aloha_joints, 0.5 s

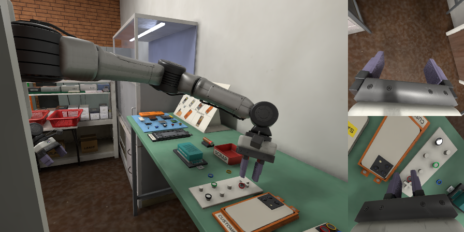R joints 83 29 109 81 72 76 80, 203 -715 916, -33 16 -93, 12 98 13, 24. L joints 6 16 -13 94 54 -83 112, 435 157 728, 5 -62 -78, -99 -14 4, 94. Torso joints 361. Base. Camera -291 -581 1208, 95 17 -27, 19 -98 3
[0.100, 0.285, -0.231, 1.635, 0.935, -1.447, 1.956, 1.00, 1.444, 0.509, 1.903, 1.419, 1.252, 1.333, 1.389, 0.25, 0.361, 0.000, 0.000, 0.000]

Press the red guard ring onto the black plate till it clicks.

[0.101, 0.284, -0.231, 1.634, 0.934, -1.447, 1.956, 1.00, 1.460, 0.527, 1.951, 1.429, 1.307, 1.351, 1.461, 0.25, 0.361, 0.000, 0.000, 0.000]
